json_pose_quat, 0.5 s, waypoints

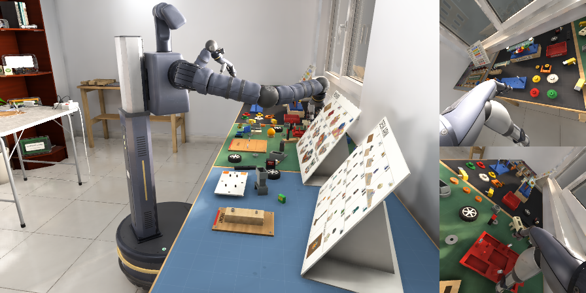R 693 -326 834, 0 0 -100, 64 77 0, 96, tips 15 -12 123, 24 105 124, 6 106 125, -10 40 66, -21 39 60. L 552 265 996, 0 0 -100, -100 0 0, 96, tips 15 12 123, 21 -106 124, 4 -106 125, -13 -107 122, -28 -104 102. Base. Camera -448 -1379 1216, 47 82 -33, 87 -50 0
{"right": {"position": [0.693, -0.326, 0.834], "rotation": [0.001, -0.341, -0.940, 0.002], "gripper": 0.096, "thumb": [0.015, -0.012, 0.123], "index": [0.024, 0.105, 0.124], "middle": [0.006, 0.106, 0.125], "ring": [-0.010, 0.040, 0.066], "little": [-0.021, 0.039, 0.060]}, "left": {"position": [0.552, 0.265, 0.996], "rotation": [0.000, 0.707, -0.707, 0.000], "gripper": 0.096, "thumb": [0.015, 0.012, 0.123], "index": [0.021, -0.106, 0.124], "middle": [0.004, -0.106, 0.125], "ring": [-0.013, -0.107, 0.122], "little": [-0.028, -0.104, 0.102]}, "base": [0.000, 0.000, 0.000]}

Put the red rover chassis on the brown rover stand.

{"right": {"position": [0.692, -0.326, 0.783], "rotation": [-0.002, -0.337, -0.942, 0.000]}}
